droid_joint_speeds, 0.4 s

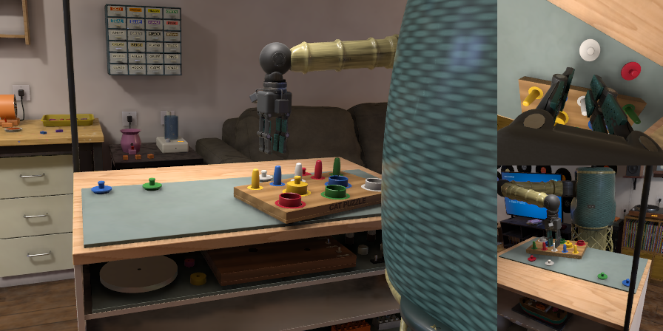R joints 96 46 82 107 94 85 -110, 724 -176 122, -1 1 -100, -18 -98 -1, 32. Torso joints 605. Camera -240 675 380, 76 -61 -24, -62 -79 2

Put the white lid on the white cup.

[-0.10, -0.08, -0.05, -0.31, -0.06, -0.09, -0.22, 0.72, -0.012]
